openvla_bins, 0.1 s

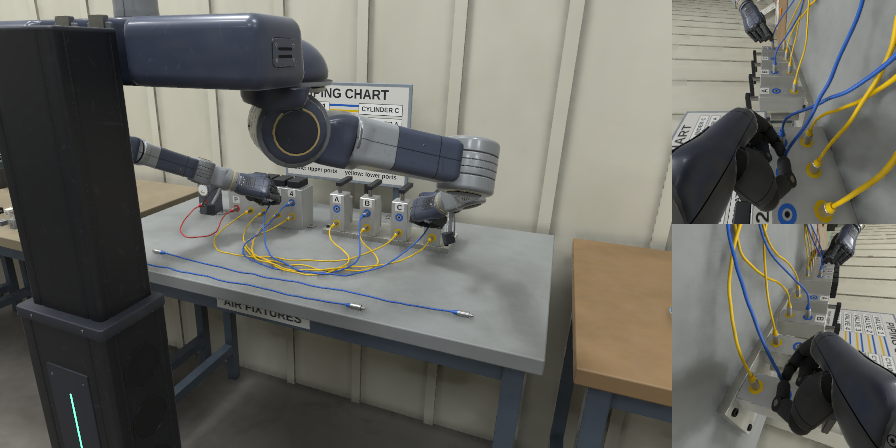R 249 4 1302, 31 38 87, -91 -14 39, 0, tips 19 39 104, 19 53 106, 7 43 67, -10 41 60, -21 40 54. L -189 -61 1487, 44 39 81, -89 6 45, 0, tips 19 -38 103, 19 -53 106, 7 -44 67, -10 -40 60, -22 -40 54. Base. Camera 1366, 0 -94 -33

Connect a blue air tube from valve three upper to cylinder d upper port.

126 128 126 128 128 128 38 128 126 129 128 130 129 128 128 128 128 128 128 128 128 128 127 127 125 128 128 128 37 128 130 129 128 126 128 128 128 128 128 128 128 127 127 129 128 128 128
